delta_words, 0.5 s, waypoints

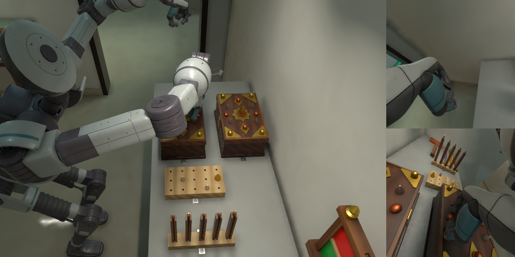R 35 997 973, 0 100 0, -28 0 -96, 14, tips 24 34 133, 26 83 136, 9 54 91. L -53 755 1364, -1 100 0, -72 -1 -69, 10, tips 24 -37 133, 26 -79 135, 9 -54 93. Base. Camera 1130, 2 74 67, 100 -2 0

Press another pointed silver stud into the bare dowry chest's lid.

R right 6 up 35 near 38 ccw 8 close 1t500501500i500498500m500500502 L right 0 open 1t500501500i500500500m500500500 B500500500
